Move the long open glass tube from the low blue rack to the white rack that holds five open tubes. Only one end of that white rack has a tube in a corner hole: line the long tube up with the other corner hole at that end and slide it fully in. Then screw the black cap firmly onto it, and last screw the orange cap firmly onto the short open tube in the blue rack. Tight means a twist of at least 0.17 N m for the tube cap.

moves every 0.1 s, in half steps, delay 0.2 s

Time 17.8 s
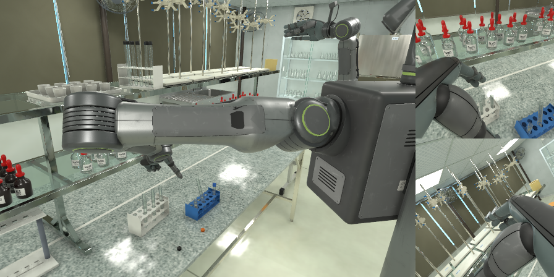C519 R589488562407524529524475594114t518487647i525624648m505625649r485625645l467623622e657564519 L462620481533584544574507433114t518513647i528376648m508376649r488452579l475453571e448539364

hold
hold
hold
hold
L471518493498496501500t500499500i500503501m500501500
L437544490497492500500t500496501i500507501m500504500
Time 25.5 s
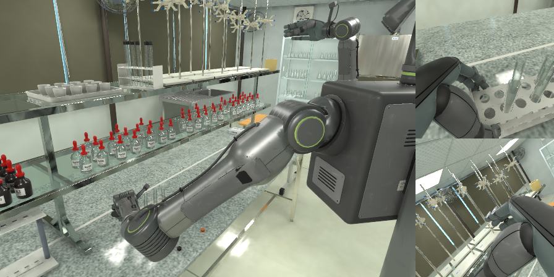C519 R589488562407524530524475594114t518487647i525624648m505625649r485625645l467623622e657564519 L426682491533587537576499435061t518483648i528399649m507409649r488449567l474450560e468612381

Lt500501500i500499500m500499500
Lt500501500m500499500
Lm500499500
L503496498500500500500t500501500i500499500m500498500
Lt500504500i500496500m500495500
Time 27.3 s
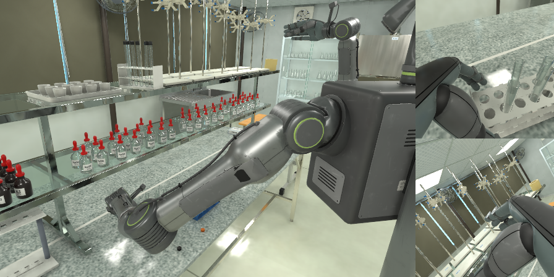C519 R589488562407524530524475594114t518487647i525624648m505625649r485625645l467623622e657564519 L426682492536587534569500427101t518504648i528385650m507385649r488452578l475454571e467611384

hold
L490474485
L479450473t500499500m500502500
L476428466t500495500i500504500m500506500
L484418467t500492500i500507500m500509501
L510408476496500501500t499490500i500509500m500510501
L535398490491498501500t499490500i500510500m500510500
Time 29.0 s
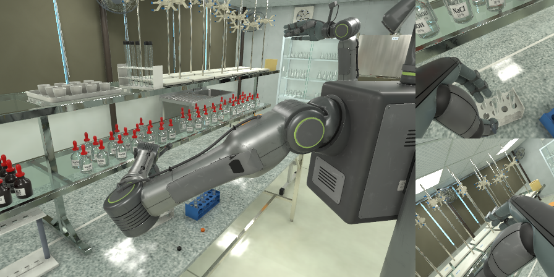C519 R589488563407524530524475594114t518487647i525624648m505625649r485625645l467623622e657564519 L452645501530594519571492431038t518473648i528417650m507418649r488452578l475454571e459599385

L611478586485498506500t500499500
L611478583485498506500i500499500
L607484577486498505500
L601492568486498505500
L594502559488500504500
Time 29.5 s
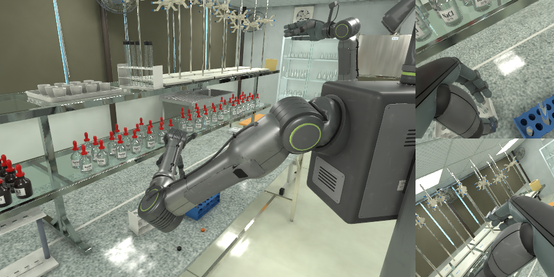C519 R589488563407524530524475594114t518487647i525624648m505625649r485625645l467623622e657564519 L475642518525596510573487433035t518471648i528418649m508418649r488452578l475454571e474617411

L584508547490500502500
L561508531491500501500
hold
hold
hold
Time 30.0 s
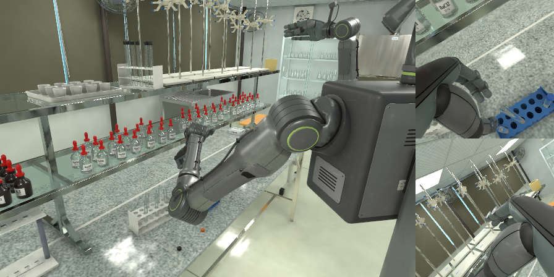C519 R589488563407524530524475594114t518487647i525624648m505625649r485625645l467623622e657564519 L487643525524597504574484434035t518471648i528418649m508418649r488452578l475454571e489625428

hold
hold
L503512508t500498500m499503500
L504528517503500500500t500495500i500504501m499505500
L506540520t500496500
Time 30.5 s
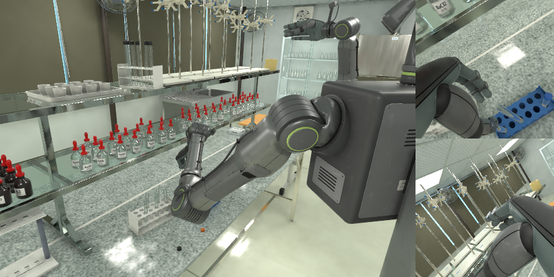C519 R589487562407524530524475594114t518487647i525624648m505625649r485625645l467623622e657564519 L488644526524597503574484434034t518470648i528418649m508418649r488452578l475454571e489625428

L510544518t500498500i501500500m500501500
L511542512i500502500m501500500
L512538506
L513536501i500502500
L512534499
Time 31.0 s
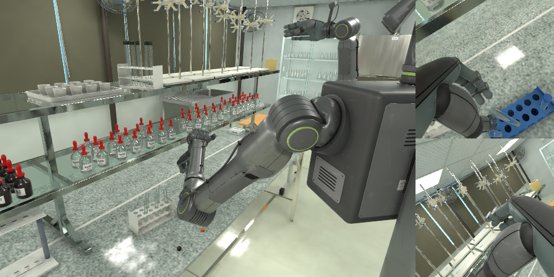C519 R589488563407524530524475594114t518487647i525624648m505625649r485625645l467623622e657564519 L489652529524597504574484434027t518467648i528422650m508422649r488452578l475454571e495629429

L509524499
Lm499500500
hold
Lt500498500i500503500m500503500
Lt500495500i500506500m500506500
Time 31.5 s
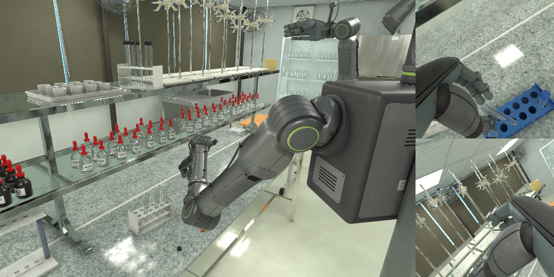C519 R589488562407524530524475594114t518487647i525624648m505625649r485625645l467623622e657564519 L490657529524597504574485434027t518467648i528423650m507422649r488452578l475454571e498631428

L503498498t500495500i500506500
Lt500495500i500506500m500506500
Lt500500499i500506500m500506500
L502498499t500501500i500507500m500506500
Li500507500m500506500
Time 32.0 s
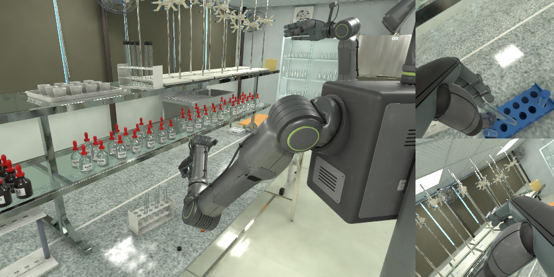C519 R589488562407524530524475594114t518487647i525624648m505625649r485625645l467623622e657564519 L490657529524597505574485434013t518462648i529431650m507431650r488452578l475454571e498631428

Li500506499m500506499
Lt500496499i499502499m500501499
Lt500492498i499502498m500501498r500500498l500500499
Lt501489497i498503498m500502498r500500496l501500497
Li499505498m500504498
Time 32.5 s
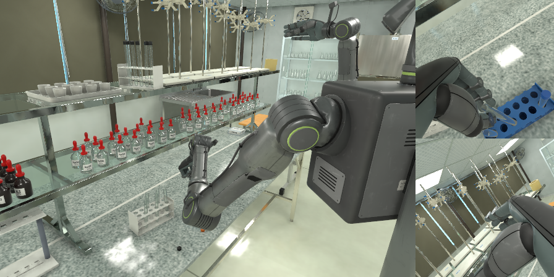C519 R589488562407524530524475594114t518487647i525624648m505625649r485625645l467623622e657564519 L490657529524597504574485434007t518462648i528437649m507436648r488452578l475454570e498631428

Lt501491498i499506498r500500497l501499497
Lr500500497l501499497
Lt501493498r500500497l501499497
Lt501494499i499504499m499502500r500499497l500500497
Lr500499497l500500497
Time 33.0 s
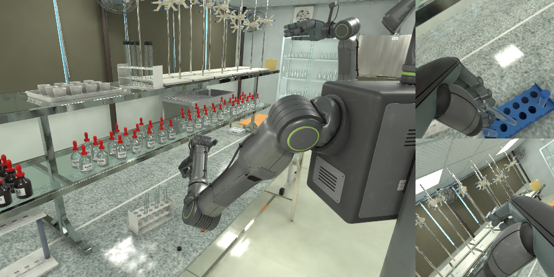C519 R589488562407524530524475594114t518487647i525624648m505625649r485625645l467623622e657564519 L490657529524597504574485434005t518460648i529438649m508437648r488452572l475453565e498631428

Lm500502499r500499497
Lt501494498r500499497l500499498
L504498499500500503500
L524494503498500514500
L543490506495498528500r499498499l500499499
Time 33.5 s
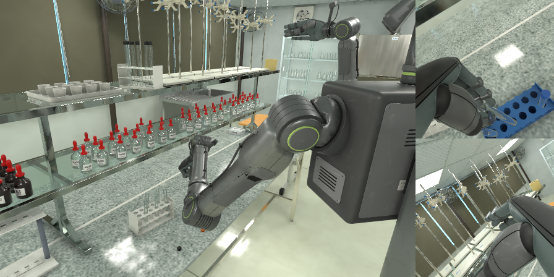C519 R589488562407524530524475594114t518487647i525624648m505625649r485625645l467623622e657564519 L490657529524597504574485434006t518461648i529438649m508437648r489450568l475452562e498631428

L558484510494498536500
L558474510491498540500t501492498i498505498m499503499
L546458507495500531500t501491498m499504498r500500499l500499500
L529440504i498506498
L514428500
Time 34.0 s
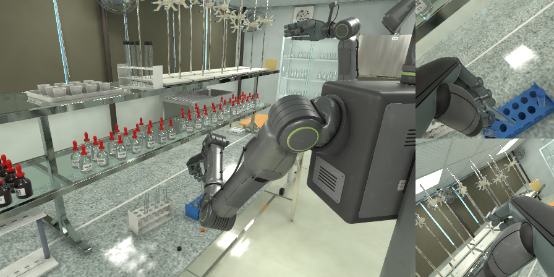C519 R590488563407524530524475594114t518487647i525624648m505625649r485625645l467623622e657564519 L498653531502600501576499435005t518460648i528438649m507438648r488449567l474450561e515637435

L505420497
L495414496498500501500
L484408494
L468400493
L447406491500498500500
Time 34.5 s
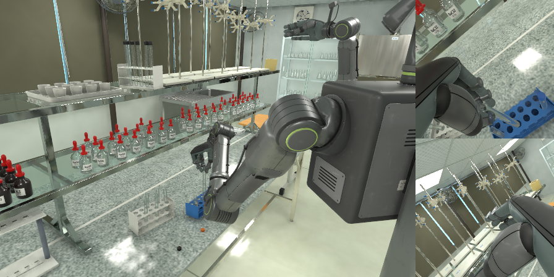C519 R589488562407524530524475594114t518487647i525624648m505625649r485625645l467623622e657564519 L498639531500600501576501435005t518460648i528438649m507438648r488449567l474450561e513633441

L420430490501496502500
L397460491502492503500
L381484493503490505500
L375496495505490507500
L375502492505490507500
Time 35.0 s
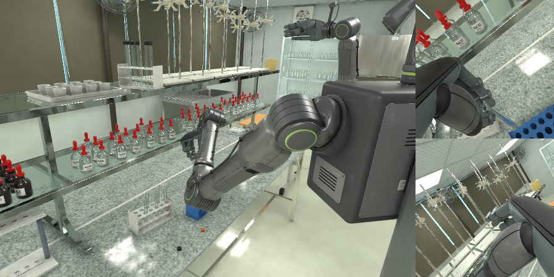C519 R589488562407524530524475594114t518487647i525624648m505625649r485625645l467623622e657564519 L482627530499600501578502438005t518460648i528438649m507438648r488449567l474450561e495622442

L379504487506490508500
L398506473
L423508459
L442510445
L454510442
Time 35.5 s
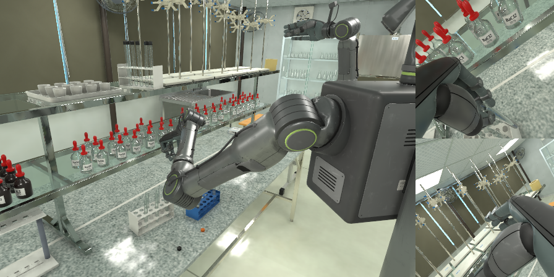C519 R589488563407524530524475594114t518487647i525624648m505625649r485625645l467623622e657564519 L460629527495600503581506442004t518460648i528438649m507438648r488449567l474450561e480615432

L470508453
hold
hold
hold
hold
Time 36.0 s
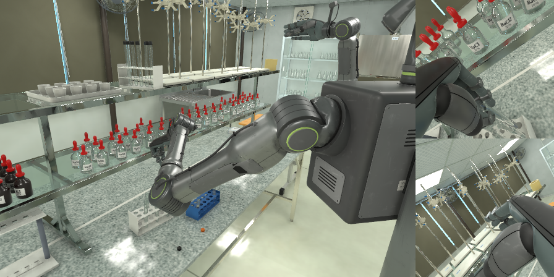C519 R589487562407524530524475594114t518487647i525624648m505625649r485625645l467623622e657564519 L453631520494600504581507442004t518460648i528438649m507438648r488449567l474450561e474613423

Lt500491497m500502499
hold
hold
L502496496
L502498496
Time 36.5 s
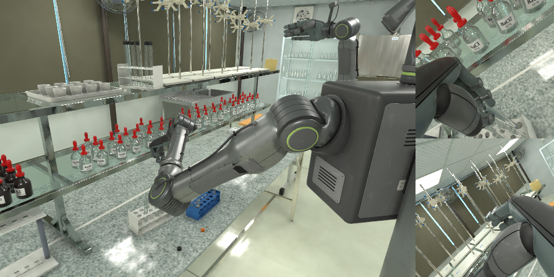C519 R589488562407524530524475594114t518487647i525624648m505625649r485625645l467623622e657564519 L453631520494600504581507442004t517460647i528438649m507437648r488449567l474450561e474613422

hold
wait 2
L500510500506500501500
L501522502509500503500
L500524500511500505500
hold
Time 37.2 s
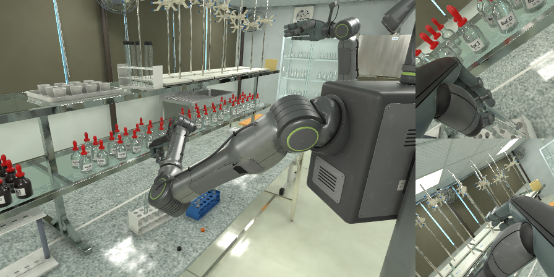C519 R589488562407524530524475594114t518487647i525624648m505625649r485625645l467623622e657564519 L453632520494600506581508442004t517460647i528438649m507437648r488449567l474450561e474614421

hold
hold
hold
hold
hold
L503500498
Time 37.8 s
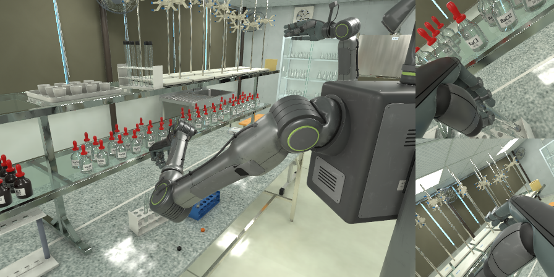C519 R589488562407524530524475594114t518487647i525624648m505625649r485625645l467623622e657564519 L452635520492599509581512443004t517460647i528438649m507437648r488449567l474450561e475616419

L503504498
L504508499499500498500
L504512499
L504512499t501492498i499506497m500503499
L502512499
L500512497
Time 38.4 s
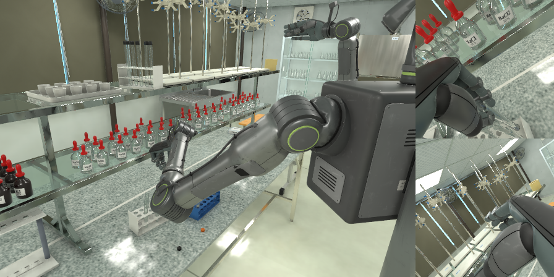C519 R589488562407524530524475594114t518487647i525624648m505625649r485625645l467623622e657564519 L453637521493599509581511443004t517460647i528438649m507437648r488449567l474450561e476617419

L500512497
L502514499
L502514499
hold
hold
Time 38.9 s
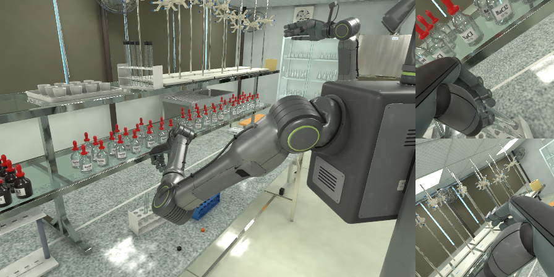C519 R589488562407524530524475594114t518487647i525624648m505625649r485625645l467623622e657564519 L452640521493599509581511443004t517460647i529439649m507437648r488449567l474450561e477618419

hold
hold
L502514499
L500532500
L500548500
L499552498501498502500
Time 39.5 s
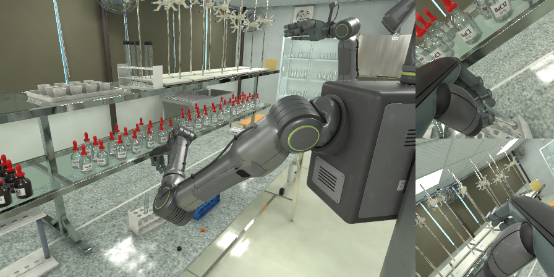C519 R589488562407524530524475594114t518487647i525624648m505625649r485625645l467623622e657564519 L452642521493599509581511443004t517460647i529439649m507437648r488449567l474450561e478619418

L498552501
L499550498
L500536500
L500526497
hold
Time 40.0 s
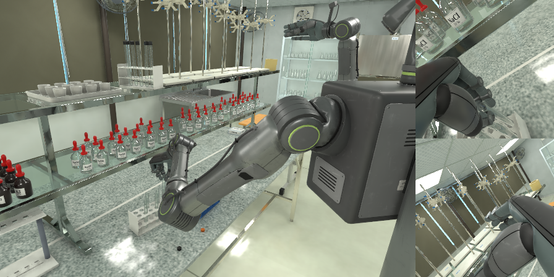C519 R589487562407524530524475594114t518487647i525624648m505625649r485625645l467623622e657564519 L452652521493599509582511443004t517460647i528439648m507437648r488449567l474450561e482624417

Lt503492498m500504498
hold
hold
hold
hold
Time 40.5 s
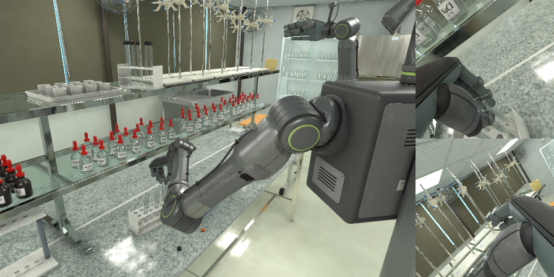C519 R589488562407524530524475594114t518487647i525624648m505625649r485625645l467623622e657564519 L452654521492599509582511443004t518460648i529439648m507438648r488449567l474450561e483624417

hold
L503496500
hold
hold
hold
hold
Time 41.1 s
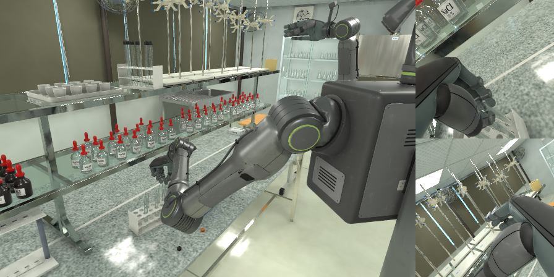C519 R589488562407524530524475594114t518487647i525624648m505625649r485625645l467623622e657564519 L452654521492599509582511443004t518460648i529439648m507438648r488449567l474450561e483624417

L500502497498500501500
L500506497
L500510497
L502510499
L500510497500502500500
L500510497
L500510497
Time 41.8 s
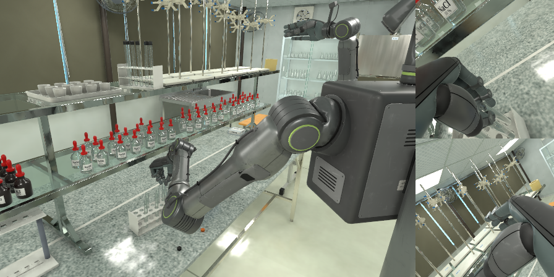C519 R589488562407524530524475594114t518487647i525624648m505625649r485625645l467623622e657564519 L451656521492599508582511443004t518460648i529439648m507438648r488449567l474450561e484625417

L500510497
L503496498
hold
hold
hold
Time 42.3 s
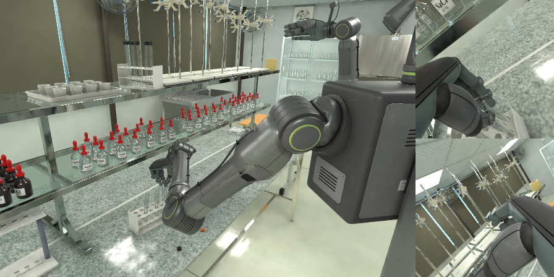C519 R589487562407524530524475594114t518487647i525624648m505625649r485625645l467623622e657564519 L451657521492599508581511443004t518460648i528439648m507438648r488449567l474450561e484625417

hold
hold
Lt501495499i499503499m500502499
Lt500499500i500501500m500501500
Lt500501500i500499500m500499500
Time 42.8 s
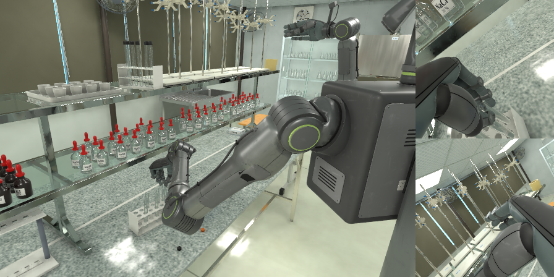C519 R589488562407524530524475594114t518487647i525624648m505625649r485625645l467623622e657564519 L451657521492599508581511443004t518460648i529439648m507438648r488449567l474450561e484625417

hold
Lt500501500i500499500m500499500
Lt500501500i500499500m500498500
Lt500505500i500495500m500495500
Lt500508500i500487500m500487500r500501502l501502503
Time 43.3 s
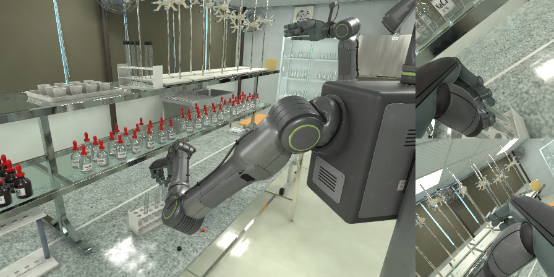C519 R589488562407524530524475594114t518487647i525624648m505625649r485625645l467623622e657564519 L451657521492599508581511443008t518462648i529437649m507437648r488449567l474450561e484625417

Lt500506500i500487500m500488501r500503508l500501503
Lt500502500r500502505l501502506
Lt500499500l500501503
Lt500498500r500500502l500500502
Lt500498500l500500502
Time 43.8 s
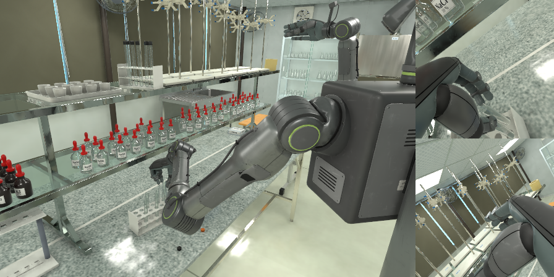C519 R589488562407524530524475594114t518487647i525624648m505625649r485625645l467623622e657564519 L451657521492599508581511443028t517469648i529423649m507423649r488452573l474452566e484625417

Lr500500502
Lr500500502l501500502
Lr500500502l501500502
Lr500500502
Lr500500502
Ll500501501
L503484498
L503460498r500500501
L505440494l501500501
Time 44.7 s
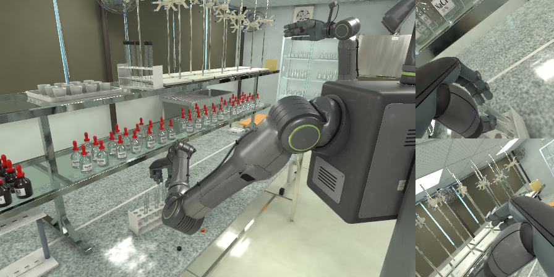C519 R589488562407524530524475594114t518487647i525624648m505625649r485625645l467623622e657564519 L451657521492599508581511443026t518467648i529423649m507423649r488452578l474453570e484625417

L509432484500498500500
L518446463499496498500
L530472435498490497500
L543498407497486495500
L550516390497484495500
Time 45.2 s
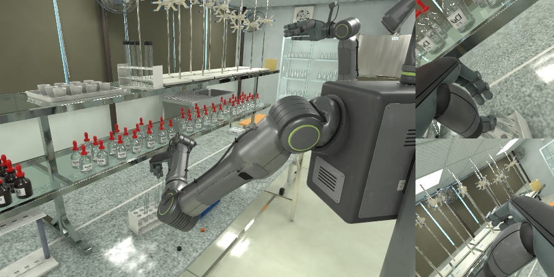C519 R589488563407524529524475594114t518487647i525624648m505625649r485625645l467623622e657564519 L453647517493599508582511444026t518467648i529423649m507423649r488452579l475453571e480622414

L553528380495482496500i499499500m500498500
L555538379495482496500
L554548382494480495500m500499500
L552560386495480493500
L548570391495480493500
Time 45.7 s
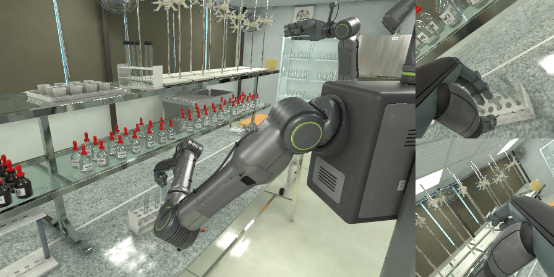C519 R589487562407524529524475594114t518487647i525624648m505625649r485625645l467623622e657564519 L462651497494600506588508453028t517467648i528422649m507421649r488452579l475453571e482628397

L548578394495482493500
L547582396495482493500
L546584398495482493500
L543586404495482496500
L536590419495484496500
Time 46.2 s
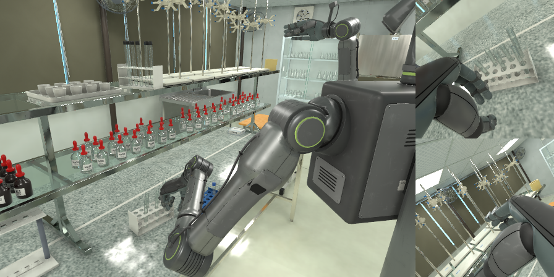C519 R589488562407524529524475594114t518487647i525624648m505625649r485625645l467623622e657564519 L471665476498600503593503465028t517467648i528422649m507421649r488452579l475453571e494636379

L528596439
L518600463499494498500
L511590480
L506560491500498500500
hold
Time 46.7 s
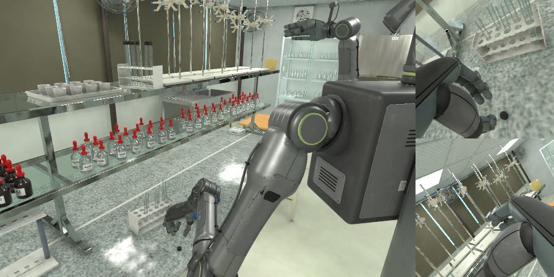C519 R589487562407524530524475594114t518487647i525624648m505625649r485625645l467623622e657564519 L476684463500600500596500472028t517467648i528422649m507421649r488452579l475453571e508642369

hold
hold
hold
L498508501t500499500m500501500
L496518505t500496500i500503500m500504500
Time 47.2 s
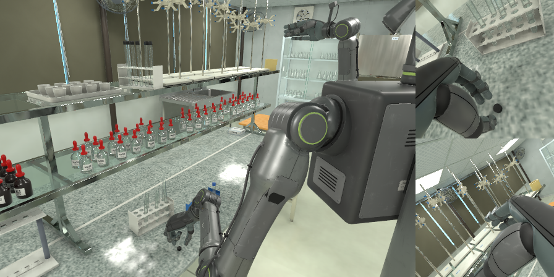C519 R589488562407524530524475594114t518487647i525624648m505625649r485625645l467623622e657564519 L476690462500600500596500473028t517467648i528422649m507421649r488452579l475453571e511643368

L494526509
L492528510t501500500i500500501m501500500
L496520508t501496499i500501500m500502499r500500499l500500499
Lt500499500i501500500m500501500r500501500l500501500
Li500501500l500501500
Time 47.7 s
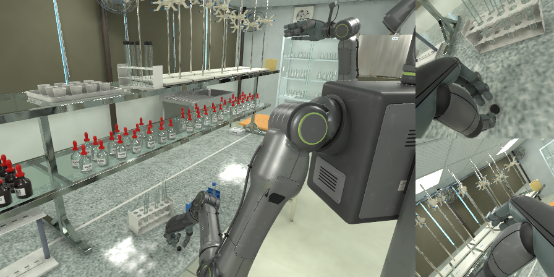C519 R589488562407524530524475594114t518487647i525624648m505625649r485625645l467623622e657564519 L475694464500600500596500473023t518464648i528423649m508424649r488452579l475453571e511643370

Lt500496499i500503499m500502499r500500498l500500499
Lt500501500i500501500m500500501r500499500l500499500
Lm500499500r500500501
Lr500500501
L502502499
L502506499
L502508499
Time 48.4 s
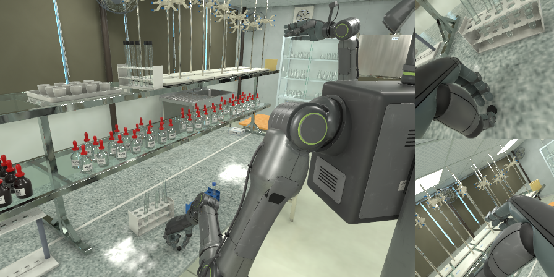C519 R589488562407524530524475594114t518487647i525624648m505625649r485625645l467623622e657564519 L475695464500600500596500473020t518463648i528425649m508425649r488452579l474453571e512643370

L502510499
L502510499
L502510499
L502510499
L502510499
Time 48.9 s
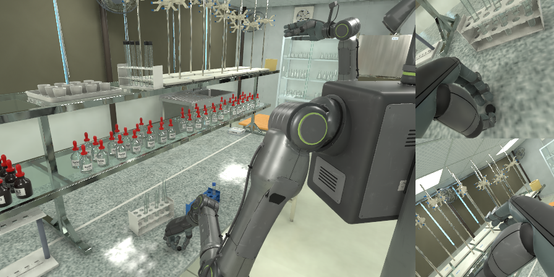C519 R589488562407524530524475594114t518487647i525624648m505625649r485625645l467623622e657564519 L475697464500600500596500473021t518463648i528425649m508425649r488452579l474453571e513644370

L502510499
L500498497
hold
Lt500500501i500501500
Lt500500501
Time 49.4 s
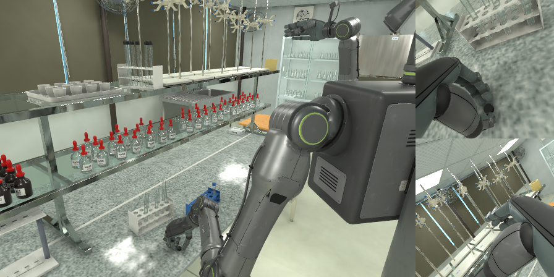C519 R589488562407524530524475594114t518487647i525624648m505625649r485625645l467623622e657564519 L475698464500600500596500473020t518463648i528425649m508425649r488452579l474453571e513644370

L503498498
hold
hold
L500500497
Lt500496499i500503500m500503500
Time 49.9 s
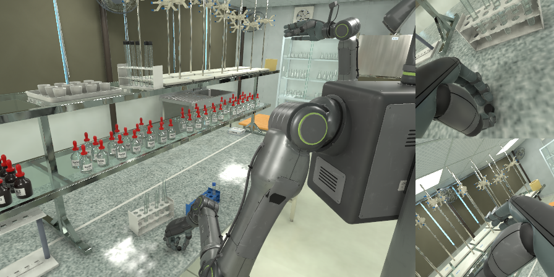C519 R589488562407524530524475594114t518487647i525624648m505625649r485625645l467623622e657564519 L475698464500600500596500473020t518463648i528426649m508425649r488452579l474453571e513644370

Lt500494499i500505500m500504500
Lm500504500
Lt500496500i500505500m500504500
L502500499t500501500i500505500m500504500
Lt500499500i500501500m499500500
Lt500495498i499501499m500501499r500500498l501500498
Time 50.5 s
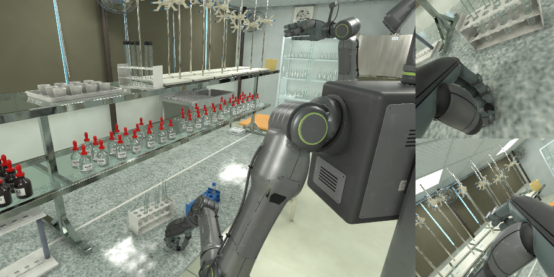C519 R589488562407524530524475594114t518487647i525624648m505625649r485625645l467623622e657564519 L475698464500600500596500473011t518459648i529431650m508430649r488452579l474453571e513644370

Lm500500499r500500496l501500497
Lt501494498i499502499m500502499
Lt501495499r500500496l500500497
Li500503499l500500497
Lr500499497l500499498
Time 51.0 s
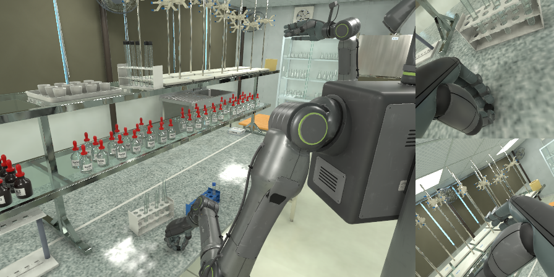C519 R589488562407524529524475594114t518487647i525624648m505625649r485625645l467623622e657564519 L475698464500600500596500473010t518458647i528431649m507430649r488452575l475453568e513644370

hold
hold
L501472502
L499444508
L491410528
L485390545
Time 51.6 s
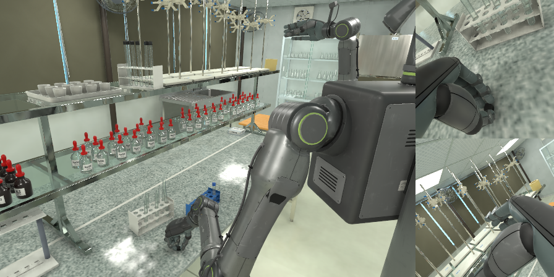C519 R589488562407524530524475594114t518487647i525624648m505625649r485625645l467623622e657564519 L475697464500600500596500473010t518458648i529431649m507430649r489451572l475452565e511643370

L478380559
L476376568
L474374572
L474374572500498500500
L474376574502492503500
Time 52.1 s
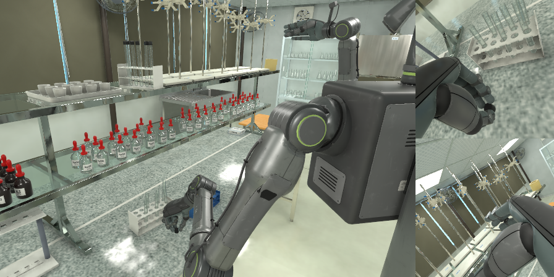C519 R589488562407524530524475594114t518487647i525624648m505625649r485625645l467623622e657564519 L471676474500600501596500473010t518458648i529431649m507430649r489451572l475452565e497638383

L473380577503484505500
L471388584505480507500
L470400587505478507500
L471422584505478507500
L470444579505480507500
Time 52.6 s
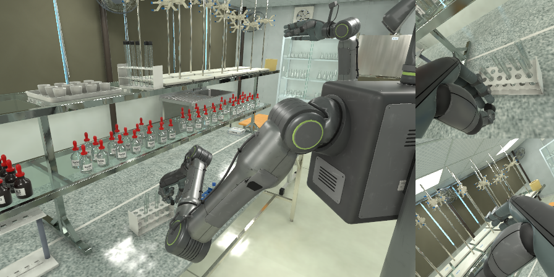C519 R589488562407524530524475594114t518487647i525624648m505625649r485625645l467623622e657564519 L465651492497600503598503482010t518458648i529431649m507430649r489451572l475452565e487631405

L473468577503484505500
L472482575503486505500
L473494577503486505500
L474498574505486507500
L483500556
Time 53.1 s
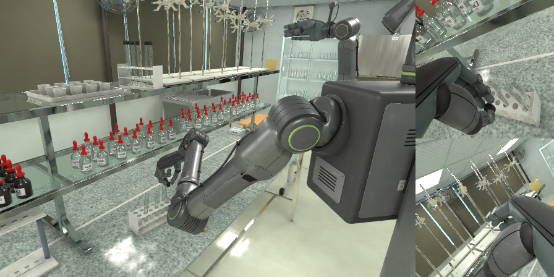C519 R589488562407524530524475594114t518487647i525624648m505625649r485625645l467623622e657564519 L459645506494600504600506493010t518458648i529431649m507430649r489451572l475452565e488626424

hold
hold
hold
hold
hold
